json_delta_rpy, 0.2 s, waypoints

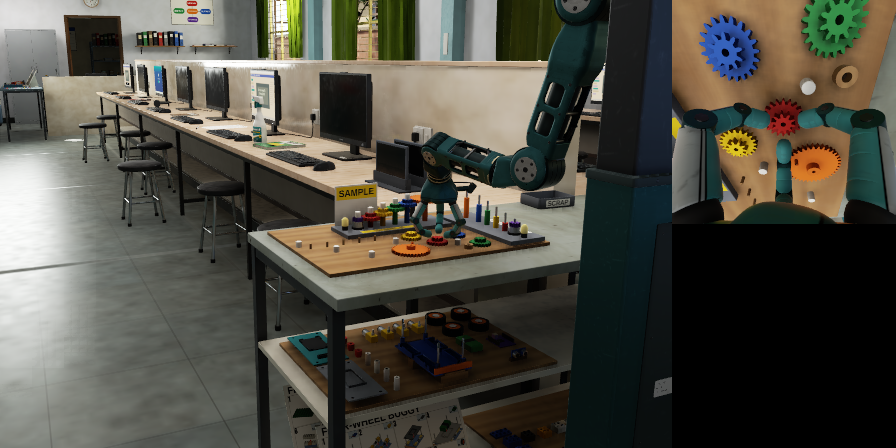R 471 73 799, 0 0 -100, -81 58 0, 36, tips 0 -26 136, 23 13 137, -23 13 137. Base. Camera -960 968 1241, 89 -38 -24, -40 -92 0

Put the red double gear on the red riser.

{"arm": {"position": {"x": 0.5, "y": -0.3, "z": -12.4}, "rotation": {"roll": 0.1, "pitch": -0.1, "yaw": -0.1}, "grip": 0.17, "thumb": {"thumb_x": 0.0, "thumb_y": 5.2, "thumb_z": 0.6}, "index": {"index_x": -5.0, "index_y": -3.0, "index_z": 0.0}, "middle": {"middle_x": 5.0, "middle_y": -3.0, "middle_z": 0.0}}}
